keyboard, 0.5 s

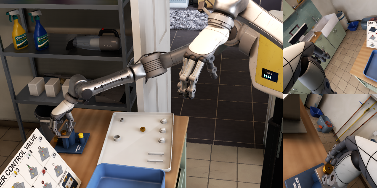R -407 990 1417, 0 100 0, -89 0 -45, 31, tips 15 27 134, 25 74 135, 7 75 135, -11 44 71. L 122 470 867, 0 100 0, 70 0 71, 104, tips 9 10 133, 25 -112 135, 7 -113 135, -11 -113 131. Base. Camera 1096, -3 50 87, 100 5 0

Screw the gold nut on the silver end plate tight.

R> w1 x10 thumb 1 4 0 index 0 -5 0 middle 0 -6 0
